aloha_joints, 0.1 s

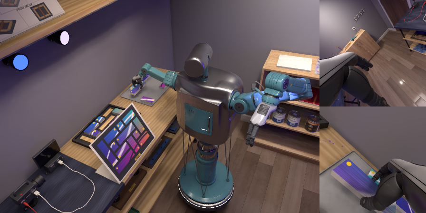R joints -38 15 96 100 43 -75 7, -71 -712 65, 0 0 -100, 11 -99 0, 28, tips 15 16 124, 15 76 125, 6 44 71. L joints 18 123 26 93 119 -85 16, 386 416 511, 0 0 -100, -100 0 0, 96, tips 15 12 123, 21 -106 124, 4 -106 125. Torso joints 313. Base. Camera 1155 610 1271, -58 -52 -63, -61 79 -9
[0.313, 2.151, 0.454, 1.623, 2.082, -1.479, 0.287, 1.00, 0.015, 0.012, 0.123, 0.021, -0.106, 0.124, 0.004, -0.106, 0.125, -0.666, 0.265, 1.683, 1.742, 0.749, -1.316, 0.119, 0.30, 0.015, 0.016, 0.124, 0.015, 0.076, 0.125, 0.006, 0.044, 0.071, 0.313, 0.000, 0.000, 0.000]

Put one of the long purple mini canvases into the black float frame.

[0.312, 2.151, 0.454, 1.622, 2.082, -1.478, 0.287, 1.00, 0.015, 0.012, 0.123, 0.021, -0.106, 0.124, 0.004, -0.106, 0.125, -0.645, 0.308, 1.635, 1.857, 0.695, -1.408, 0.244, 0.14, 0.016, 0.032, 0.121, 0.017, 0.059, 0.122, 0.006, 0.044, 0.068, 0.313, 0.000, 0.000, 0.000]
